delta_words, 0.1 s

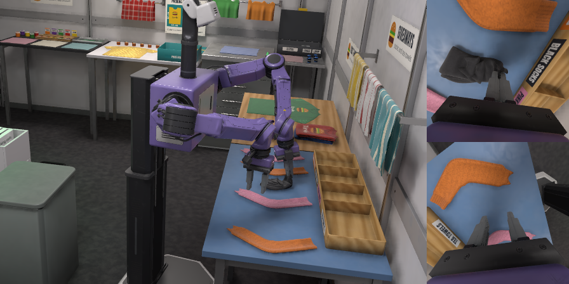R 198 766 1511, 0 100 -1, -92 0 40, 42. L 368 844 1822, 23 97 3, 97 -23 10, 4. Base. Camera 1709, 2 37 93, 100 -6 0

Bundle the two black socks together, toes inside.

R right 0 L left 6 up 8 near 1 cw 2 tipright 3 close 3 B500500500
